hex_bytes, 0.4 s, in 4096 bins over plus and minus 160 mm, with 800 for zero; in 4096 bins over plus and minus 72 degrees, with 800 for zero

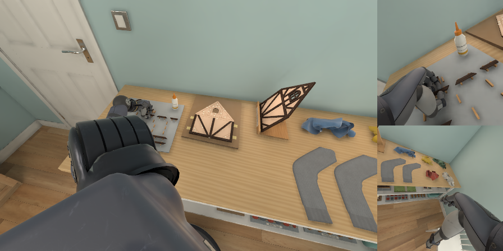R 505 243 -317, 0 100 0, 82 0 58, 96, tips 15 -12 123, 21 106 124, 4 106 125, -13 107 122, -28 104 102. L -222 641 613, 20 98 1, -21 5 -98, 0, tips 18 -35 106, 19 -55 108, 6 -43 71, -10 -40 63, -22 -39 57. Base. Head 55 50. Camera 652, 0 77 64, 100 0 0

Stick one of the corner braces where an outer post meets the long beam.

80080080080080080000080080080080080080080080080080080080080080080080A8027EB800800800FFF8008008008008008008007F87EA8017F47EC80A7F27EE800800800800800
